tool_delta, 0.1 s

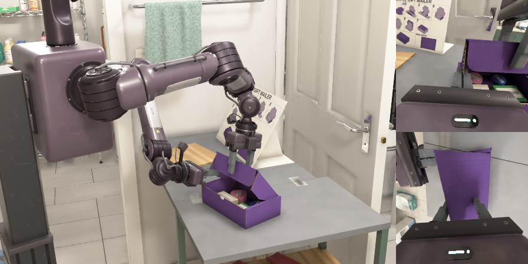R 113 575 1325, -16 98 -11, 82 19 54, 58. L 35 613 1397, 82 24 52, 54 1 -84, 2. Base. Camera 716, -1 32 95, 100 4 0

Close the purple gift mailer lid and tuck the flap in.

R500501501500500500499 L500500499499500499498 B500500500
